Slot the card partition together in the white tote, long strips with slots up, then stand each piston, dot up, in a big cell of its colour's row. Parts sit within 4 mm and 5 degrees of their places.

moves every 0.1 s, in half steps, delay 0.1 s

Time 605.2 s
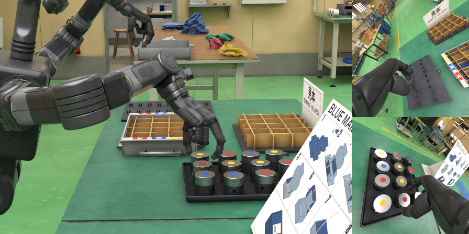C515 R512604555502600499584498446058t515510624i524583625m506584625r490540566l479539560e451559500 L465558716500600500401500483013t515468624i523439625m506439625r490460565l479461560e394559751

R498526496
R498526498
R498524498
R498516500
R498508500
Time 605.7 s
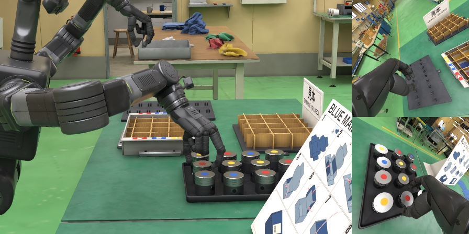C515 R512610555502600499584498446058t515510624i524583625m506584625r490540566l479539560e451561500 L465558716500600500401500483013t515468624i523439625m506439625r490460565l479461560e394559751

hold
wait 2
Rt500506500i500494500m500495500
Ri500489500m500489500
Ri500494500
Rt500504500i500495500m500496500
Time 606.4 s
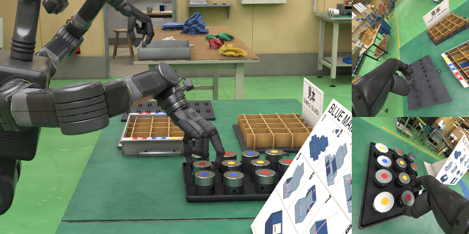C515 R512610555502600499584498446046t515515624i524576625m506577625r490540566l479539560e451562500 L465558716500600500401500483013t515468624i523439625m506439625r490460565l479461560e394559751

Rt500504500i500498500m500498500
Rt500501500m500499500
Rt500506499i500496499m500496499r500500498l500500498
Rt501512498i499494499m500494498r500500497
R498490500t501514498i499494499m500493498l501500497
R498476500t501515498i499492499m500492499r500500497l501501497
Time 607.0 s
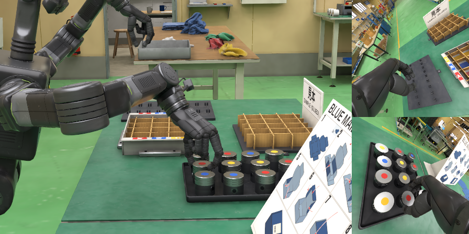C515 R512610555502600499584498446041t515517624i524573625m506573625r490540564l479539558e451562500 L465558716500600500401500483013t515468624i523439625m506439625r490460565l479461560e394559751

R498454500r500500497
R498434500r500500497l501500498
R492426512500494498500r500500497l500500498
R478434534500480500500t500512498i499494499m500494498l500500498
R466452554500468500500t500511498i499495499r500501497l500500498
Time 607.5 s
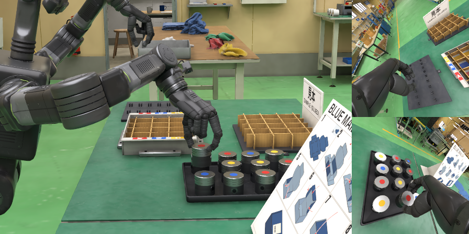C515 R510596558503600499587497451040t515517625i524573625m507573626r490540560l479540554e450557500 L465558716500600500401500483013t515468624i523439625m506439625r490460565l479461560e394559751

R458472564498464500500t500509498m500495498l500501498e504478510
R456488568500462500500t501509499r500501498l500501498
R456494568500460500500t501511499r500501498 L498498500
R456496568500460500500t501514498i500494499m500494498l500501499
R456496568500460500500t501516498r499501499
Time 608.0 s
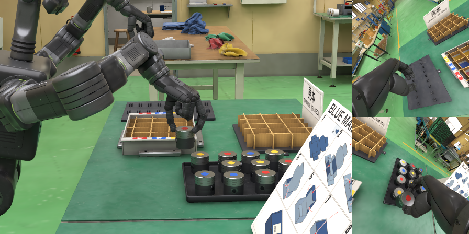C515 R500593575503600499598497482041t515517624i524573625m507572625r490542557l478541552e452554503 L465558716500600500401500483013t515468624i523439625m506439625r490460565l479461560e394559751

R456498570502460502500t501515498r499501499
R458498570502460502500t501514498i499494499e514484520
R458498570500460500500
R456498568500460500500t501512498i499495499m499494499r500501500
R456498568500460500500t501511498
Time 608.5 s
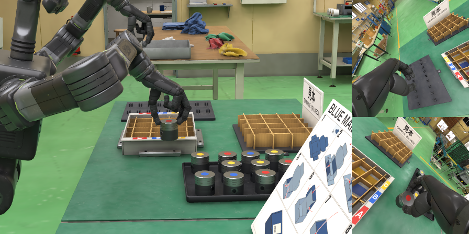C515 R489593592503600500599497517040t515517625i524573625m506573625r490542556l478542551e457550509 L465558716500600500401500483013t515468624i523439625m506439625r490460565l479461560e394558751

R456498568502460500500
R458498568502460500500t501510498
R456498568502460500500
R456500568500462500500t500512498
R456502568500460500500t500514498i499494499m500494498e524488540
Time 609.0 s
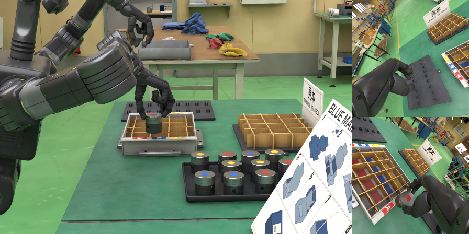C515 R478593610503600501587497549041t516517624i524573625m506572625r490543556l478542551e463548518 L465558716500600500401500483013t515468624i523439625m506439625r490460565l479461560e394559751

R460504564502462502500t500515498i499493499m500493498 Le498498500
R466506554502468502500
R472510542502476500500
R480516528500482500500t501513498i499494499
R488514516500490500500t501512498m500494498
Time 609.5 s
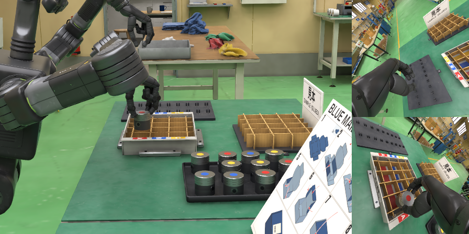C515 R470596623502600501572498570040t515517624i524573625m506572625r490543556l478542551e468547527 L465558716500600500401500483013t515468624i523439625m506439625r490460565l479461560e393558751

R494506506502496500500t501511498i499495499
Rm500495498
Ri500495499
Rt500513498i500494499m500494498
Rt500515498i500493499m500493498
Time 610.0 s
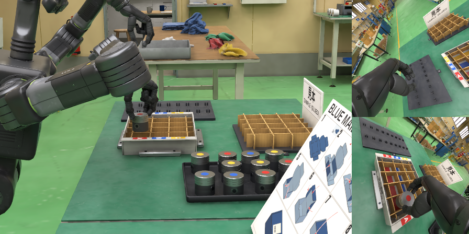C515 R470597624502600502570497571041t515517624i524573625m506572625r490543556l478542551e469548527 L465558716500600500401500483013t515468624i523439625m506439625r490460565l479461560e393558751

R500506496
R500514496t501515498
R500520496t501514498
R500520496
R498522496t501512499i499495499m500494499
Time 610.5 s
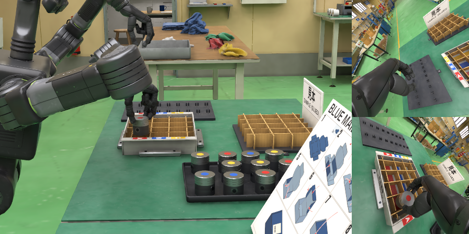C515 R470601624502600502570497571040t515517624i524572626m506572625r490543556l478542551e469550527 L465558716500600500401500483013t515468624i523439625m506439625r490460565l479461560e393558751

R498524498t501511499
R498528498m500495499
R498530498t501510498i499496499
R496526498t501509499
R496518498t501508499m500496499
